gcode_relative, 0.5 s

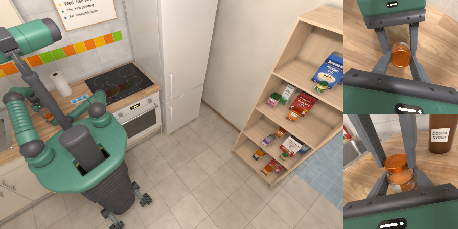R 599 58 49, 85 39 -35, 42 -91 0, 59. L 593 55 98, -1 0 -100, -8 100 0, 49. Base. Camera -832 14 1226, 46 -46 -76, -71 -70 0

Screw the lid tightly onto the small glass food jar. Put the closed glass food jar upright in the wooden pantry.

T1 G91 G1 X0.0 Y0.0 Z0.0 A0.0 B0.0 C0.0 S49.4
T2 G91 G1 X-0.1 Y0.7 Z-1.4 A-0.1 B-0.4 C-57.9 S39.6
